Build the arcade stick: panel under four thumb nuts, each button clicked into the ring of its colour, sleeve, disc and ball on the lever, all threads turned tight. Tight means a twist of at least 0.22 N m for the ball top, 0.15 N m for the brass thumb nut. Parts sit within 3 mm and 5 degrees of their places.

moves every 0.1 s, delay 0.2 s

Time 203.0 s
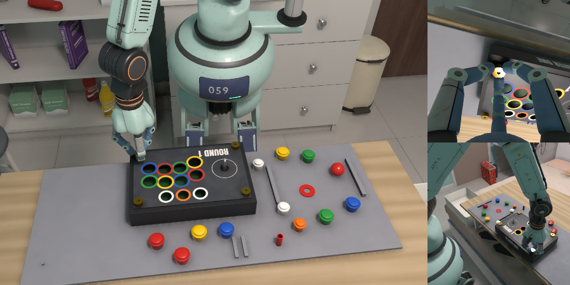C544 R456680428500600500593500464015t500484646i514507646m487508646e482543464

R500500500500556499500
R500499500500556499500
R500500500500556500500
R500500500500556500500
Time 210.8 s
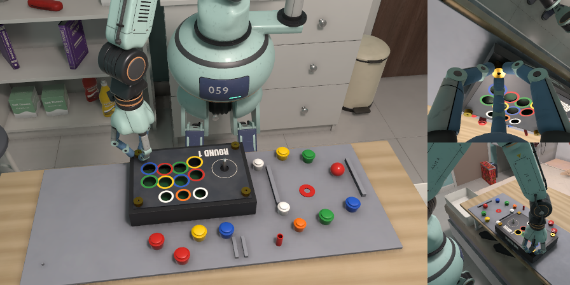C544 R456681428500600500600500505015t500484646i514507646m487508647e482543464

R500499500500555500500t500511495i485493492m514491492
R500500500500555500500m514490491
R500500500499556499500i484493491
R500499500499556499500
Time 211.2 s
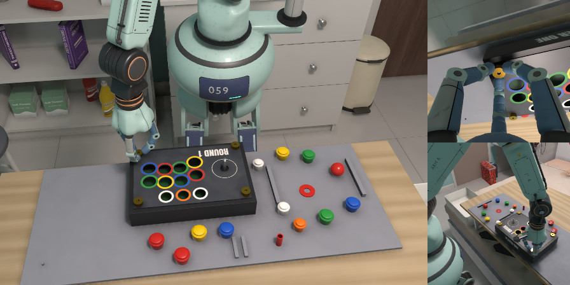C544 R456681428500600500565500424015t500484646i514507646m487508647e482543464

R500499500500556500500
R500500500500554500500
R500499500500554500500
R499499500500551499500
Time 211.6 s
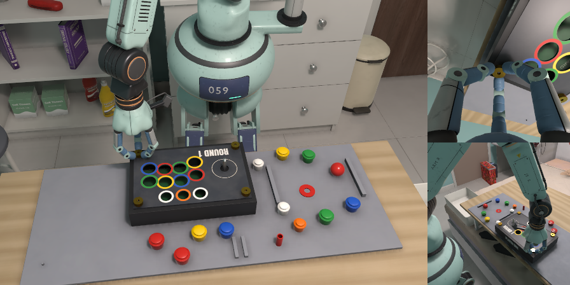C544 R456681428500600500488500401015t500484646i514507646m487508646e482543464

R500500500499543499500
R500499500499537500500
R500499500500535500500t500510495i486495493m511491493
R500499500500535500500t500508496i488497494m509493495
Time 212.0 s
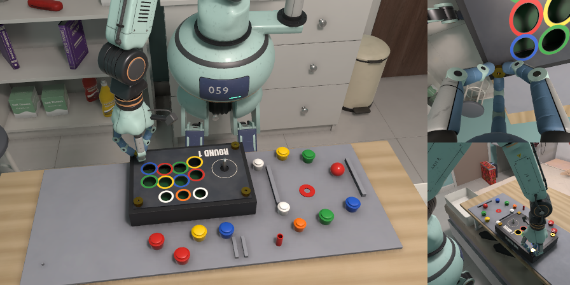C544 R456681428500600499427500432015t500484646i514507646m487508646e482543464

R500499500500535500500
R500499500500535500500
R499500500500535500500
R499500500500528500500
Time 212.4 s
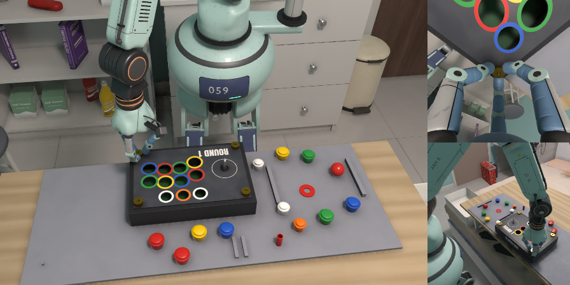C544 R456681428500600500404500471015t500484646i514507646m487508647e482543464

R500499500500513500500
Rt500509496i487497494m510490494
Rt500510496i485496493m512489493
Rt500511495i483496492m513488492
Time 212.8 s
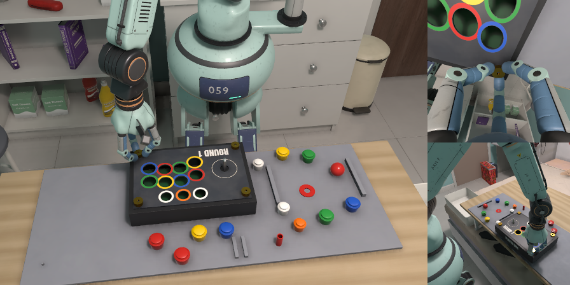C544 R456681428500600500400500509015t500484646i514506646m487509647e482543464

R500499501499506500500
R500499501499518500500m513488491
R500500500500525500500
R500500500500528500500
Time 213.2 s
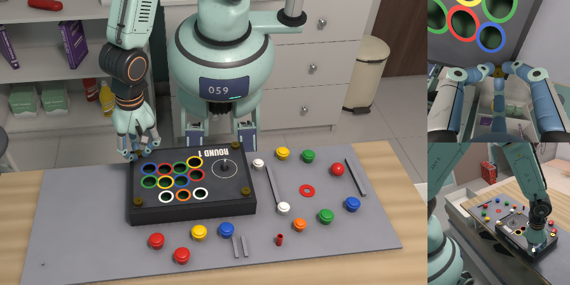C544 R456681428500600499402500520015t500485646i514506646m487508647e482543464

R500499500500522500500
R500499500500511500500i482498492m512487492
hold
Ri481499491m511485491
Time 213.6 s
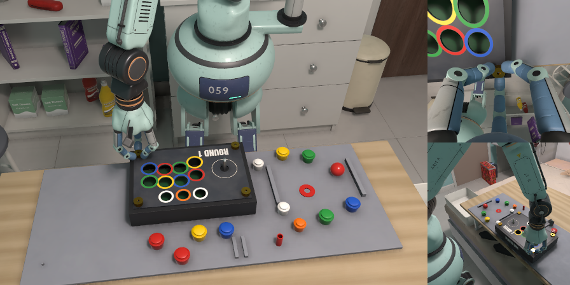C544 R456681428500600500412500548014t500485646i514505646m488509647e482543464

hold
R500499501500506500500
R500499501500518500500i481500491m511485491
R500500500500526500500
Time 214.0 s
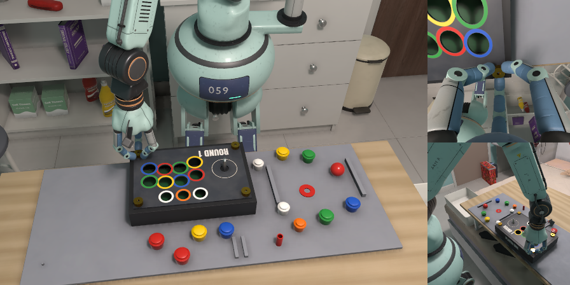C544 R456681428500600500414500551014t500485646i514505646m488509647e482543464

R500499500500528499500
R500499501500522499500
R500500501500511500500i480502491m510483491
hold
